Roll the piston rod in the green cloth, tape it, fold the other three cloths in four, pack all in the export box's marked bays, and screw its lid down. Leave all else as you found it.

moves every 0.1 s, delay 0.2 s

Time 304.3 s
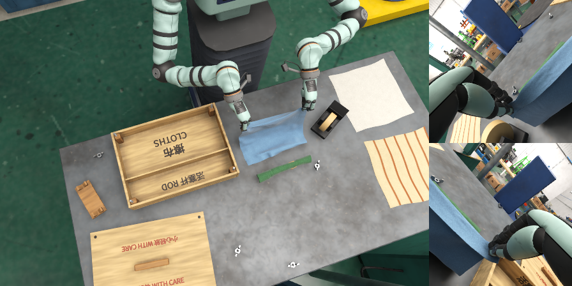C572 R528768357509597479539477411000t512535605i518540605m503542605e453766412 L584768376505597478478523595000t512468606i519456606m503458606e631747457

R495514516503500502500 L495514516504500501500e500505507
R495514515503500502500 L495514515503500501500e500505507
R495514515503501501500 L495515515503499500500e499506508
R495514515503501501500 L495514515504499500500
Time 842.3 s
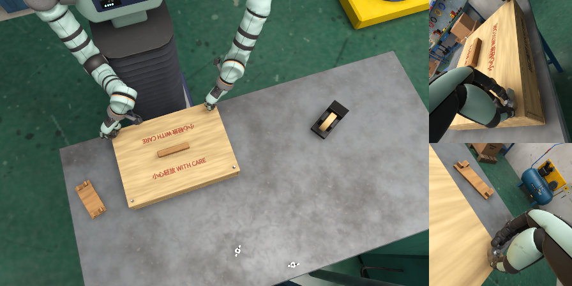C572 R409782351500600500417500444014t502524603i518545602m505559606e387770419 L500783383500600500565500576004t513473604i518450606m503462601e534681439

Rt511510499i500503501
Rt511508499i500503501
R498499501i500503501m498494499 Lt508477490i498523488
R497499502501495500500t510505500i500505501m498496499 Lt503492498i499508497
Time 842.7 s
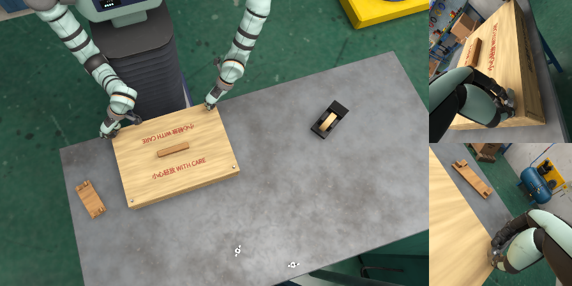C572 R409782352500600499417500444015t502524603i518547603m506558606e387770419 L499783383500600500565500576005t514473604i518450606m504461601e534681439

R497499503501489501500t509497501i500511501m498501499e483505495 Lt500501500i500499500
R497499503501487501500t508492501i500514501m498505499 Lm500499500
R497499502501488500500t508492501m499505499e478503492 Lt500502500i500499500m500498500
R499499502500491499500t509492501m499505500 Lt500502500i500499500m500497501
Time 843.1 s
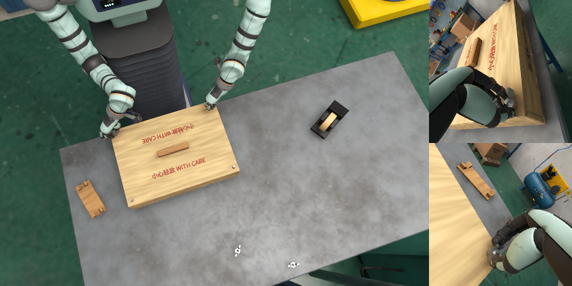C572 R409782352499600500424499436021t505522604i518554604m505559605e382772417 L500783383500600500565500576007t513474604i519448606m504461601e534681439

R500498501500494499500t507495500m499502500 Lt500505500i500495500m500490502
R500495500500496500500t506496500m499500500 L499497501t500506500i499495499m499487502
R500491500500497500500 L498496501499500500500t500503500i499497499m499484503
R499487501500498500500t501500500m500499500 L498495502499502500500t500499500m499490502
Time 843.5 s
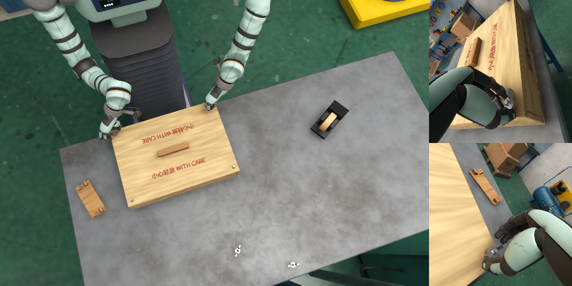C572 R408781352500600500433500426037t515513604i518563605m503564605e376772415 L499783383500600500565500576017t513478604i518444606m504453603e534680439

R499485501500498500500t498502500 L499495503500506500500i500501500m500496502
R500487499500495500500t497503500 L499497502500508500500
R502489497500491500500 L498498500500509500500
R504488495500487500500t498502500 L498498500500509500500
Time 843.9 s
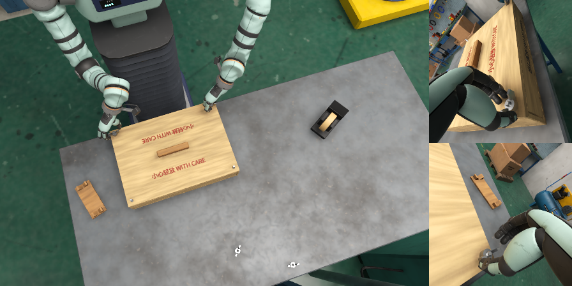C572 R409776352500600500436500424037t515513604i518563605m503563605e379772415 L499782384500600500570500572022t513478604i518443605m503443605e533679438

R505486493500484500500e493496487 L499499500500508500500
R506485493500483500500 L498499501500505500500
R507484493500482499500 L499498501
R506484493500482500500
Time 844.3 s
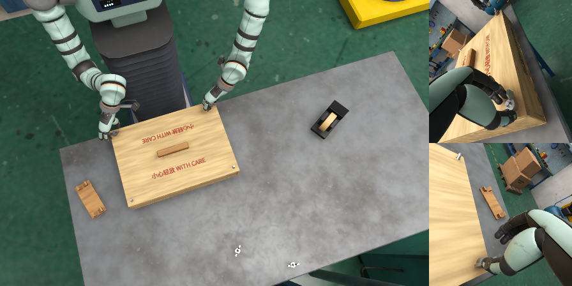C572 R411770349499600500456500410034t513516604i518563605m503563605e376770410 L499782384500600500578501562021t513478604i518444606m504444605e531678436

R506484493500482500500
R506485493500482499500
R505485493500483499500e483487479
R504488495500488500500
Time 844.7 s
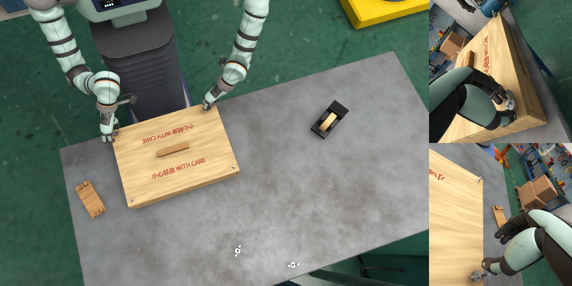C572 R414765346499600500479500402034t513516604i518563605m503563605e371766402 L499782384500600500578501562021t513478604i518444606m504444605e531678436

R502492497500492500500
hold
hold
hold
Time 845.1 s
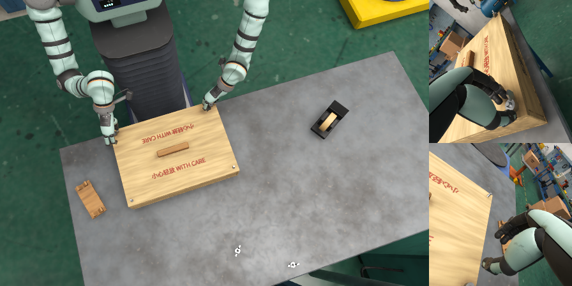C572 R416761344499600500495500400034t513516604i518563605m503563605e368763397 L499782384500600500578501562021t513478604i518444606m504444605e531678436

hold
hold
L498498501
hold
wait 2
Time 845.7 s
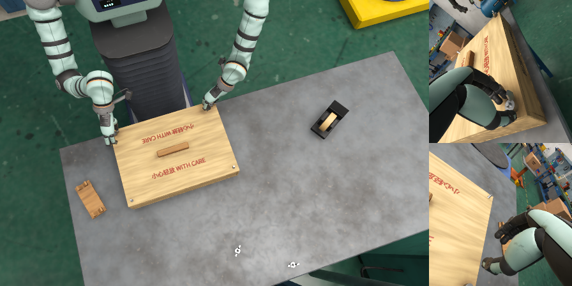C572 R416761344499600500495500400034t513516604i518563605m503563605e368763397 L499782384500600500578501562021t513478604i518444606m504444605e531678436

L500499501500506500500
L500498501500512499500e495502493
L499498501501514499500
L499498501501513500500e497505494
L499498501500513500500
